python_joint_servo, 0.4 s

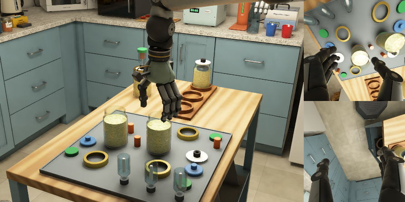R joints -36 135 38 111 -69 29 55, 491 -320 334, 0 0 -100, 0 100 0, 126, tips 0 -75 145, 23 74 147, 0 74 147, -23 74 147. L joints 118 79 -130 80 -78 5 -100, 443 630 177, 1 3 -100, 99 -17 1, 88, tips 0 53 145, 23 -52 147, 0 -52 147, -23 -52 147. Torso joints 840. Base. Camera -106 1401 615, 54 -74 -40, -80 -60 1
right.servo_j([-0.634, 2.351, 0.662, 1.941, -1.203, 0.508, 0.954])
right.gripper.move(0.126)
right.move_thumb(0.000, -0.075, 0.145)
right.move_index(0.023, 0.074, 0.147)
right.move_middle(0.000, 0.074, 0.147)
right.move_ring(-0.023, 0.074, 0.147)
left.servo_j([2.057, 1.374, -2.266, 1.389, -1.356, 0.095, -1.745])
left.gripper.move(0.088)
left.move_thumb(0.000, 0.053, 0.145)
left.move_index(0.023, -0.052, 0.147)
left.move_middle(0.000, -0.052, 0.147)
left.move_ring(-0.023, -0.052, 0.147)
torso.move(0.840)
base.move(0.000, 0.000, 0.000)

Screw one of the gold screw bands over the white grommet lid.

right.servo_j([-0.636, 2.352, 0.661, 1.940, -1.202, 0.507, 0.953])
left.servo_j([1.751, 1.419, -2.170, 1.231, -1.176, 0.155, -1.552])
left.move_thumb(0.000, 0.054, 0.145)
